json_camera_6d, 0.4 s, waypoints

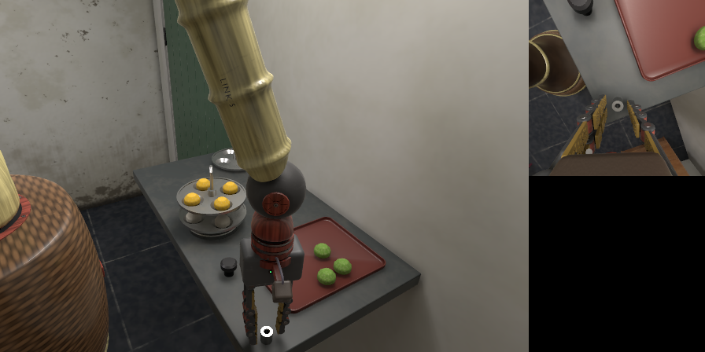R 3 260 610, -5 88 48, 98 -6 20, 38. Base. Camera 1323, 4 -87 -49
{"arm": {"position": [0.003, 0.260, 0.610], "rotation": [-0.200, -0.481, 0.854, 0.979, -0.058, 0.197], "gripper": 0.038}, "base": [0.000, 0.000, 0.000]}

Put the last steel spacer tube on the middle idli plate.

{"arm": {"position": [0.005, 0.272, 0.617], "rotation": [-0.201, -0.480, 0.854, 0.979, -0.061, 0.196], "gripper": 0.012}, "base": [0.000, 0.000, 0.000]}
